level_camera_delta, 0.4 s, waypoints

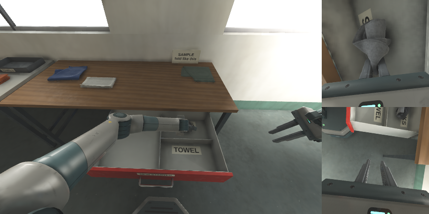R 555 522 300, -24 96 16, 10 -14 99, 34. L 133 769 539, 6 82 57, -8 57 -82, 15. Base. Head 2 46. Camera 1445, 0 72 69, 100 0 0

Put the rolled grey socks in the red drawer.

R500500500500500500500 L500511502500499499495 B500500500 E501500
